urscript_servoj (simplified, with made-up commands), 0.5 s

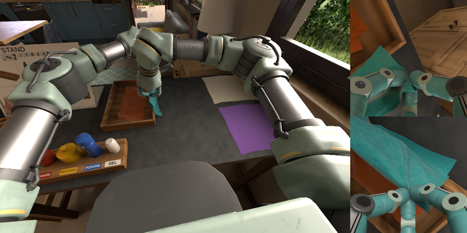R joints 99 15 -87 96 -134 100 54, 561 20 123, 38 13 -92, -92 6 -38, 0, tips 0 -7 145, 10 3 146, -6 3 144. L joints 96 4 -94 49 -122 70 33, 763 -1 116, 57 -16 -81, 82 10 56, 5, tips 0 10 145, 9 -6 145, -10 -4 144. Torso joints 238. Base. Head -10 48. Camera 105 -14 471, 65 -12 -75, -17 -98 0
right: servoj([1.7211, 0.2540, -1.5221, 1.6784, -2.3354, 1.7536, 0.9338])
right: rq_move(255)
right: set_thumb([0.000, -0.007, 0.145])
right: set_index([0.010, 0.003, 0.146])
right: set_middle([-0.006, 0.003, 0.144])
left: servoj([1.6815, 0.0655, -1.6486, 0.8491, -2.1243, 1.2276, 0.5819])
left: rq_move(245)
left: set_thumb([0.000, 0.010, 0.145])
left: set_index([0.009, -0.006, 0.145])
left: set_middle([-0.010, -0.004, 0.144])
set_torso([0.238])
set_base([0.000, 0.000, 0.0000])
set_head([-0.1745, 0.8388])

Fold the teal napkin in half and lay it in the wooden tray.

right: servoj([1.6545, 0.1822, -1.5170, 1.6542, -2.4063, 1.6949, 1.0258])
right: set_thumb([0.000, -0.001, 0.142])
right: set_index([-0.001, -0.001, 0.140])
right: set_middle([0.001, 0.000, 0.140])
left: servoj([1.6657, 0.1372, -1.6884, 0.9210, -2.1554, 1.2227, 0.5807])
left: rq_move(255)
left: set_thumb([0.000, 0.003, 0.141])
left: set_index([0.000, 0.000, 0.139])
left: set_middle([-0.001, -0.001, 0.140])
set_head([-0.1761, 0.8389])
